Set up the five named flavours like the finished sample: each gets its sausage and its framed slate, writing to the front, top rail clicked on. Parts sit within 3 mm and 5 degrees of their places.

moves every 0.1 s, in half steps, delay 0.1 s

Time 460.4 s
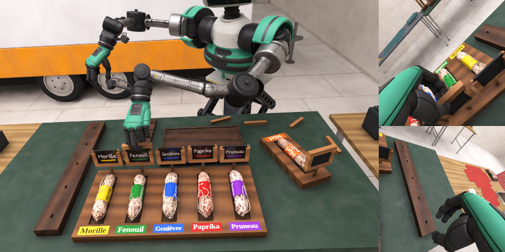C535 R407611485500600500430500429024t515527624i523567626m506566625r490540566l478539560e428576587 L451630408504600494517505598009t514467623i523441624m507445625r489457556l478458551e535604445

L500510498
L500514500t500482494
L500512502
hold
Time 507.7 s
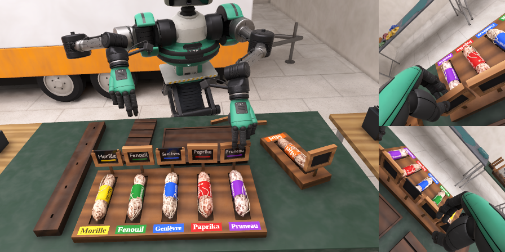C535 R447611431500600500526500403024t515527624i523567626m506566625r490540566l478539560e379580511 L528632409500600498495502600007t515464624i522442626m503442625r490457556l478458551e565587509

L502516498t506459476i497523489l500500499
L502506498
L502498498
L500492500
L500492502
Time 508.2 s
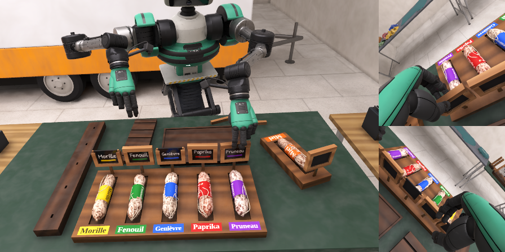C535 R447611430500600500526500403024t515527624i523567626m506566625r490540566l478539560e379580511 L528632408500600500495500600007t515465624i524442626m503442625r490457556l478458551e565586509

hold
hold
L500498500
hold
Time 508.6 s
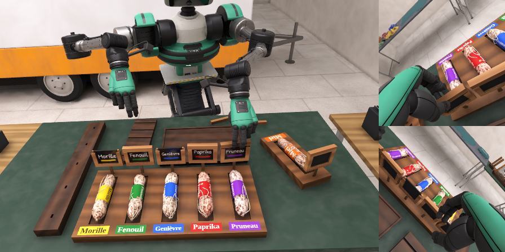C535 R447611430500600500526500403024t515527624i523567626m506566625r490540566l478539560e379580511 L528631409500600500495500600007t515465624i524442626m503442625r490457556l478458551e565586509

L500494500
L500488500
L500484500
L500484500
L500486502
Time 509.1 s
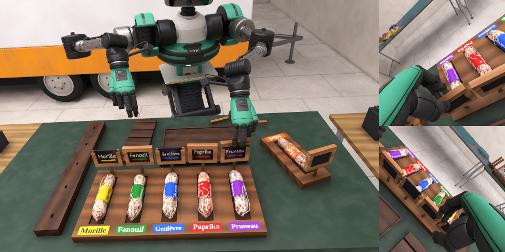C535 R447611430500600500526500403024t515527624i523567626m506566625r490540566l478539560e379580511 L528629408500600500495500600007t515465624i524442626m503442625r490457556l478458551e565585509

hold
hold
L500500500
hold
L500502500
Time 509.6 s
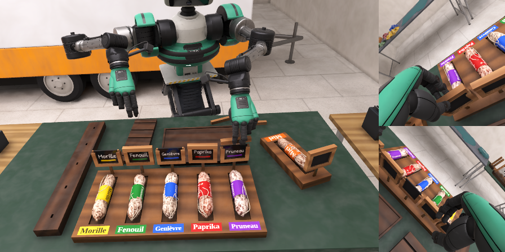C535 R447611430500600500526500403024t515527624i523567626m506566625r490540566l478539560e379580511 L528628408500600500495500600007t515465624i524442626m503442625r490457556l478458551e565585509

L500510500498500504500
L500518502496500506500
L500520502
L502516500
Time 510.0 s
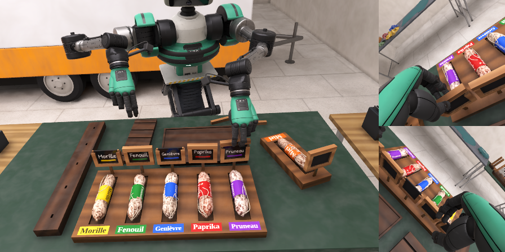C535 R447611430500600500526500403024t515527624i523567626m506566625r490540566l478539560e379580511 L528631409498600498495502600007t515465624i524442626m503442625r490457556l478458551e567587510

L500510500
hold
hold
hold
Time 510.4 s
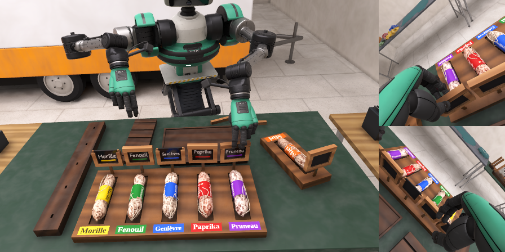C535 R447611430500600500526500403024t515527624i523567626m506566625r490540566l478539560e379580511 L528632408498600498495502600007t515465624i524442626m503442625r490457556l478458551e567587510

L500498500500502500500
L500498500500504500500
L500498500498506498500
L500500502498506498500t507458476i495524488
L500500502500506498500
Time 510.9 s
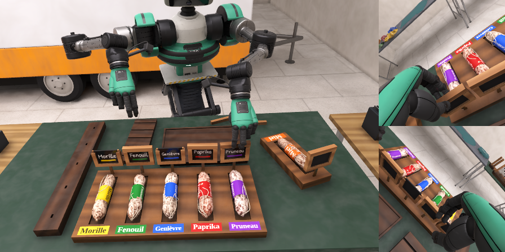C535 R447611430500600500526500403024t515527624i523567626m506566625r490540566l478539560e379580511 L528632408499600497498503600007t516465624i524442626m503442625r490457556l478458551e567587510

hold
L500498500500504498500
L500500500500504500500
L500506500500504500500
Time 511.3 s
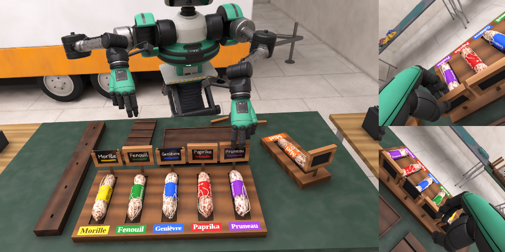C535 R447611430500600500526500403024t515527624i523567626m506566625r490540566l478539560e379580511 L528632408499600498501502600007t516465624i525442626m503443625r490457556l478458551e567587510

L500516500
L500522502
L500528502
L502530500
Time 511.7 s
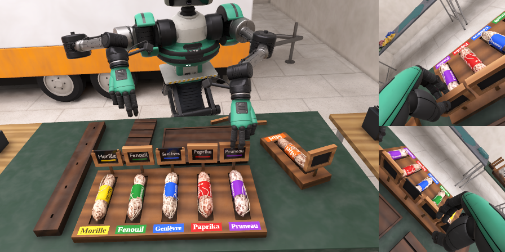C535 R447611431500600500526500403024t515527624i523567626m506566625r490540566l478539560e379580511 L528632409499600497502503600007t516465624i525443626m503443624r490457556l478458551e567588510

L502528498t505458476i494522490
L502516498
L502506500
L500496500
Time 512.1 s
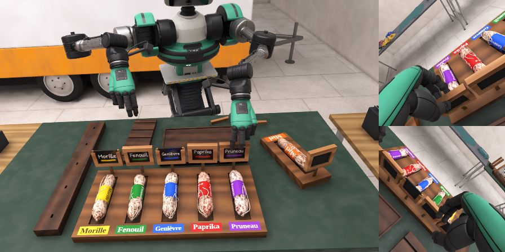C535 R447611430500600500526500403024t515527624i523567626m506566625r490540566l478539560e379580511 L528633409499600497502503600007t516465624i527443626m503443624r490457556l478458551e567588510

L500488500
hold
L500490502
hold
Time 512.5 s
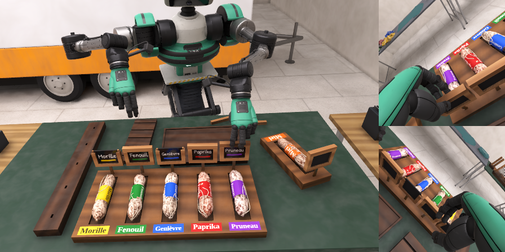C535 R447611430500600500526500403024t515527624i523567626m506566625r490540566l478539560e379580511 L528631409499600498502502600007t516465624i527443626m503442625r490457556l478458551e567588510

hold
hold
L500502500496500500500
L502504500492498501500e516498505
L502508502492498501500
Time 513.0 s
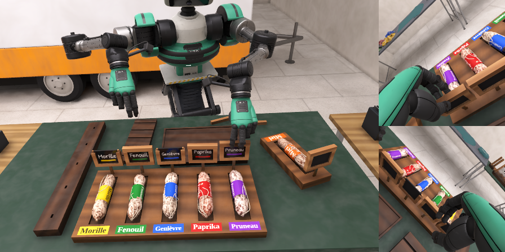C535 R447611430500600500526500403024t515527624i523567626m506566625r490540566l478539560e379580511 L528631408499600496502504600007t516465624i527443626m503442625r490457556l478458551e569588510

L504506500492498503500t504467485i493517493m502516492
Lt501488496i497506498m501505497
Lt500501500i501500500m499500500
Lt500501500i501499500m498499500
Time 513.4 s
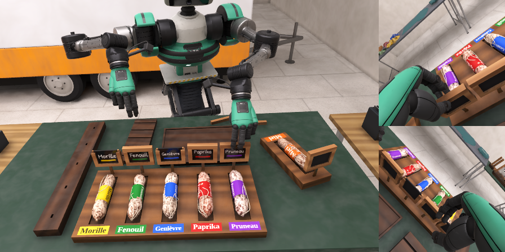C535 R447611430500600500526500403024t515527624i523567626m506566625r490540566l478539560e379580511 L528632408498600492501508600009t516466624i526442626m505441625r490457556l478458551e571588511

Lt500501500i501499500m499499500
Lt500501499i500498499m499498499
Lt500505499i500493499m499495499r500501501l500501501
Lt499506500i498493499m501493500r500500503l501503503
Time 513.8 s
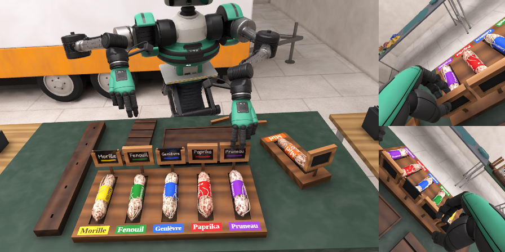C535 R447611430500600500526500403024t515527624i523567626m506566625r490540566l478539560e379580511 L528632408498600492501508600014t516468624i527440626m503439625r490457556l478458551e571588511

Lt499503500i497496500m502496501r500501504l501501504
Lm502500500r500504505l501501503
Li498501500r500502506l501500505
Lt500499500m501501500
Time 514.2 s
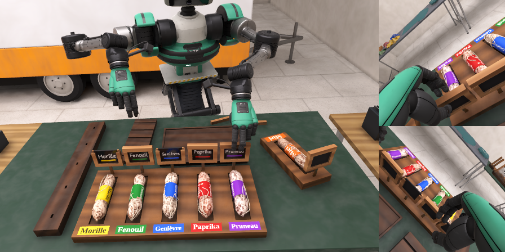C535 R447611430500600500526500403024t515527624i523567626m506566625r490540566l478539560e379580511 L528633408498600492501508600023t515472624i525434625m505435625r490460561l478461555e571588511

Lr500499503l500500504
Lr500500502
hold
hold
R525508512500502500500t500495500i500505500m500506500 L500482502
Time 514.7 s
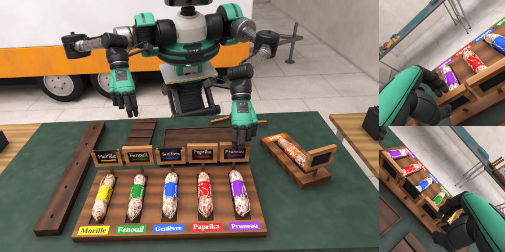C535 R447611430500600500526500403024t515527624i523567626m506566625r490540566l478539560e379580511 L528633408498600492501508600021t516471624i524435625m506435625r490460566l478461560e571588511

R553518523500504500500 L502462502t499501500i500499500m500499500
R580528535500506500500 L517444509
R594532542498506500500m500501500e528494464 L539440520m500499500
R603536544498506500500e539492454 L562440532502500498500
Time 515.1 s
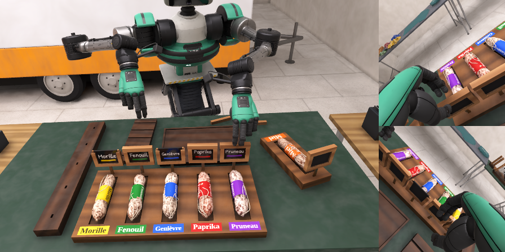C535 R458615435500600500523500403034t515523624i523571626m506572625r490540566l478539560e383580506 L530625409498600492501508600023t515472624i524434625m506434625r490460566l478461560e575585513

R605536547500506502500 L578442539504500498500
R605536547500506500500 L587450546
R605536547500506500500 L591458548504500500500e569482544
R603536545498506500500 L595470550504500498500e567486548
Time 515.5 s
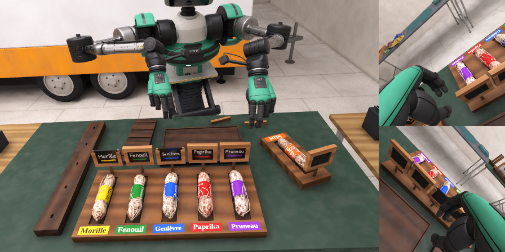C535 R479623445500600500519500402034t515522624i523571626m506572625r490540566l478539560e394579494 L546614417499600493501507600023t515472624i524434625m506434625r490460566l478461560e588581520

R603536545498506500500 L597480550506500498500e563492552
R603538546500506500500 L599494550e561504554
R605536545500506500500 L599496550504500500500e558504560
R605536545500506500500 L599500550504500500500
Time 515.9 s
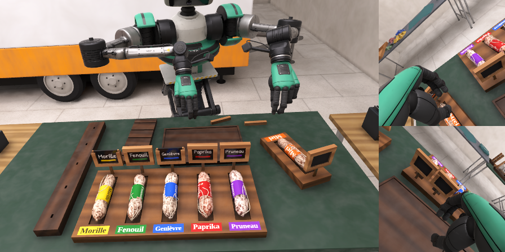C535 R500630454500600500515500401034t515522624i523571626m506572625r490540566l478539560e412580484 L565611427499600496501504600023t515472624i524434625m506434625r490460566l478461560e601581531

R603536546498506500500e610510469 L597498550504500500500
R603536546498506500500e614512477 L597500550506500498500
R603536546498506500500e615514485 L595498550
R603540546500506500500e619522495 L581502543
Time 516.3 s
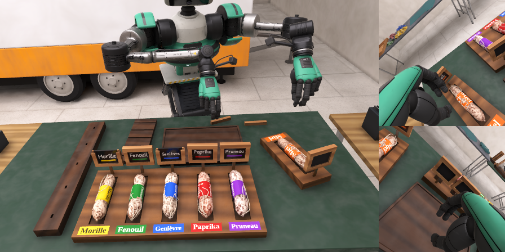C535 R521637464500600500511500401034t515522624i523572626m506572625r490540566l478539560e436583478 L585611438500600499501501600023t515472624i524434625m506434625r490460566l478461560e609582543

R603536546500506500500e616522505 L564498532502500500500
R603536547500504498500e613522515 L535498518
R601538546498504498500e613526523
R601536544498506498500
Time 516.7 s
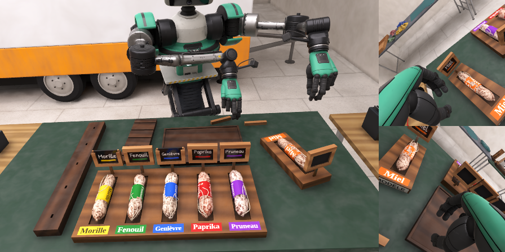C535 R542645473500600501507501400034t515522624i523572626m506572625r490540566l478539560e459588481 L596611444500600500501500600023t515472624i524434625m506434625r490460566l478461560e612582548

R599536544498506500500e605546545
R588530540500504500500e589544548
R568524532500504498500e570532542
R539512518e539512524
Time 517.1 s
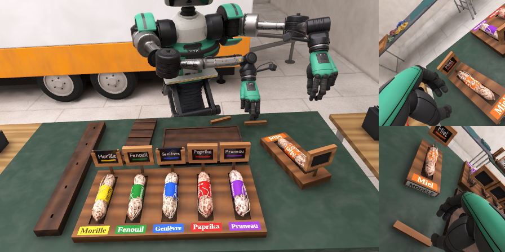C535 R560652482499600500503500400034t515522624i523572626m506572625r490540566l478539560e477595490 L596611443500600500501500600023t515472624i524434625m506434625r490460566l478461560e612582548

hold
R500500498
hold
hold
